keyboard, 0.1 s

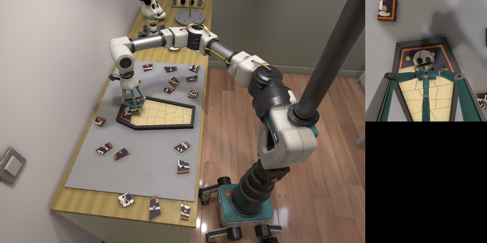R -238 856 733, 0 100 0, 69 0 73, 7, tips 0 -9 199, 8 5 199, -9 5 199. Base. Camera 920, 0 80 60, 100 1 0

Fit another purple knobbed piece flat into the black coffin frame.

> x7
